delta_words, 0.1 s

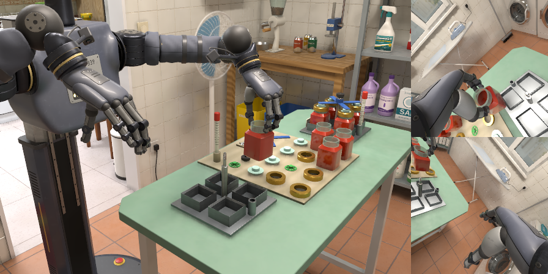R -166 270 625, 0 100 0, 96 0 -28, 96, tips 15 -12 123, 21 106 124, 4 106 125, -13 107 122, -28 104 102. L 134 345 893, -1 100 0, -66 -1 76, 40, tips 15 -18 124, 24 -74 125, 6 -74 125, -10 -42 56, -22 -42 51. Base. Camera 557, 0 39 92, 100 1 0

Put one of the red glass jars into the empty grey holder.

R right 0 L left 27 up 2 near 45 ccw 3 tipright 1 close 15t502479495i499512498m500512497r500501501l501500500 B500500500
